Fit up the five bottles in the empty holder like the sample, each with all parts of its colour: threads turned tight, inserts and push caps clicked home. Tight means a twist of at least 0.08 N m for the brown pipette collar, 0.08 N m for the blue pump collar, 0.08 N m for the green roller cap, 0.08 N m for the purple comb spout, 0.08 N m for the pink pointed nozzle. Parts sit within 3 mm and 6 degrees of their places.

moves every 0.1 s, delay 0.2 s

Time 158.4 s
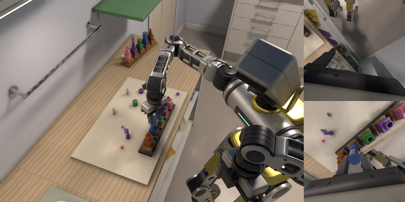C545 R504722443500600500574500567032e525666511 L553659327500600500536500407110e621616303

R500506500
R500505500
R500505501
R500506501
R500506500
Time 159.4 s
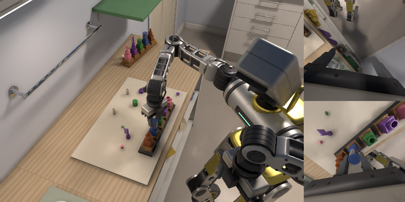C545 R504726443500600500574500567032e525667511 L554659326500600500536500407110e621616303

hold
R500505501
R500501501500500500514
R500500501
R500500500
hold
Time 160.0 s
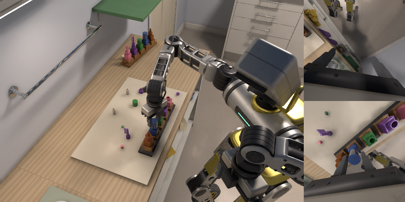C545 R504727443500600500574500567046e525667511 L553659326500600500536500407110e621616303

hold
hold
R500488500
R500476502500500500488
R502472512
R504475525
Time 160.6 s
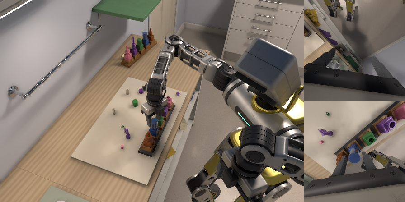C545 R504723443499600500574500567046e526666511 L553659327500600500536500407110e621616303

R506490538
R507507548500500499500
R507516552
R508519552
R508519552e551511517
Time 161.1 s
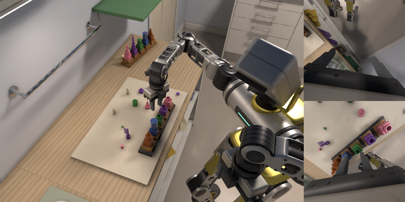C545 R506717462500600499574500567034e540668523 L553659327500600500536500407110e621616303

R508519552e550513513
R507519551500499500500
R507519552
R508519552
R508518552
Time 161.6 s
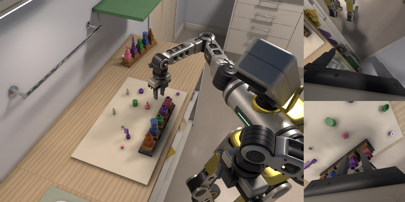C545 R510728491500600499573500568034e568674532 L553659327500600500536500407110e621616303

R507518552e527503499
R507519551e520506498
R507519548
R506519545
R505518533501499500500
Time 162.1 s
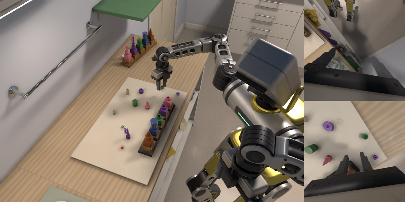C545 R514739520500600499574500568034e584675532 L553659327500600500536500407110e621616303

R503515520
R501508509
hold
R499500499
hold
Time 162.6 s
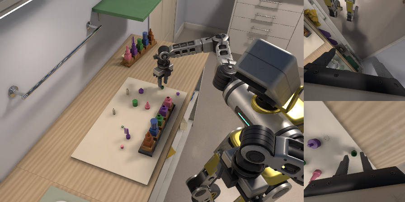C545 R516746533500600500573500569034e586675532 L553659327500600500536500407110e621616303

hold
R500500500
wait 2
R500505500
R500510500e498503500
R500510500e498504500
R500508500e498502500
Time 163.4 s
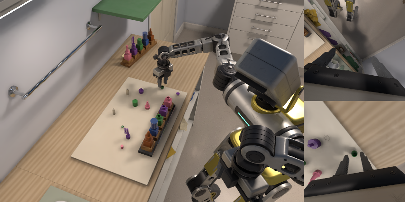C545 R516747533500600500573500569034e586675532 L553659327500600500536500407110e621616303

R500505500e500500500
Re500500500
hold
R500500500500500500474
hold
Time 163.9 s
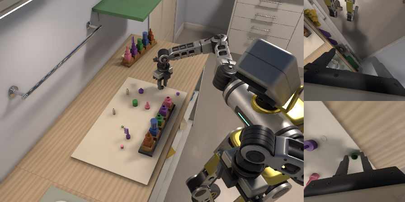C545 R516751533500600500573500569034e585676532 L553659327500600500536500407110e621616303

hold
hold
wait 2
R500490499
R500478494
R499470481
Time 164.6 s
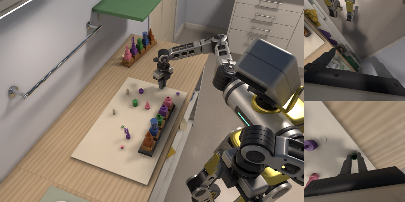C545 R516751533500600500573500569017e585676532 L553659327500600500536500407110e621616303

R497468467e500500500
R495473456e494501501
R494480448e486499502
R495485444e479499502
R495486444e475499502
